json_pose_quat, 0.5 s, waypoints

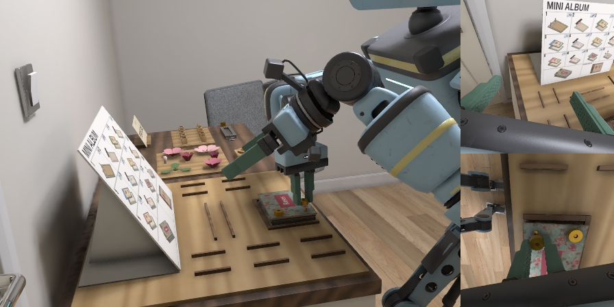R 403 34 61, -1 -1 -100, 94 35 -1, 21. L 557 310 257, 77 -27 -58, -34 -94 -1, 110. Base. Camera 604 1015 482, -4 -96 -29, -100 6 -7
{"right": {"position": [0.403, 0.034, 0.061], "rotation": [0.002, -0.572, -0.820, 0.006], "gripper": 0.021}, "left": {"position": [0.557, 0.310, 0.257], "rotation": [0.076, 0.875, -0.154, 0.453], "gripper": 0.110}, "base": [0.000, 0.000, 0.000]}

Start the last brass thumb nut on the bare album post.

{"right": {"position": [0.400, 0.042, 0.055], "gripper": 0.000}, "left": {"position": [0.556, 0.310, 0.256], "rotation": [0.077, 0.874, -0.155, 0.454]}}
